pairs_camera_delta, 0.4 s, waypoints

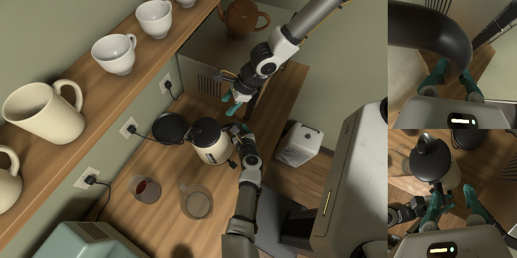R 114 -80 616, -33 49 81, -15 -87 46, 42. L 180 -1 714, 1 -62 78, 95 -25 -21, 14. Camera 837, -7 -46 -89

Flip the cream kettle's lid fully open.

R: position x=-43 y=-6 z=-21 rotation rx=+0.7 ry=+5.3 rz=+0.2 | L: position x=+18 y=-28 z=+28 rotation rx=-2.0 ry=-9.6 rz=+6.9 grip=-14
